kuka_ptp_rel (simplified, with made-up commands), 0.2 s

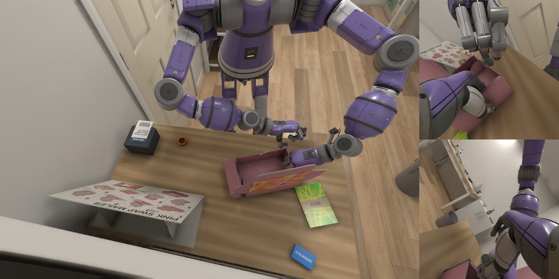R joints 88 27 -107 104 -4 -6 40, 401 141 107, 39 48 -78, -23 88 42, 29, tips 18 14 107, 17 73 107, 6 44 74, -10 40 66. L joints 100 42 -122 79 -27 39 80, 461 135 29, -1 -14 -99, 4 99 -14, 3, tips 16 -45 122, 20 -65 125, 4 -62 125, -12 -59 121. Torso joints 478. Base. Camera 813 -128 828, -53 -8 -84, 1 99 -10

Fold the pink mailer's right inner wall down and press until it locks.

R: PTP_REL {A1 4.00, A2 6.47, A3 -2.61, A4 5.06, A5 2.93, A6 1.93, A7 1.59}
R: GRIP(22.6)
R: SET_thumb({thumb_x -1.0, thumb_y 3.9, thumb_z 0.1})
L: PTP_REL {A1 -0.09, A2 -0.32, A3 0.01, A4 0.18, A5 -0.14, A6 -0.11, A7 -0.12}
L: GRIP(0.0)
L: SET_thumb({thumb_x -1.1, thumb_y 2.9, thumb_z 2.0})
L: SET_index({index_x 0.5, index_y -1.8, index_z 1.0})
L: SET_middle({middle_x -0.4, middle_y 0.1, middle_z 0.0})
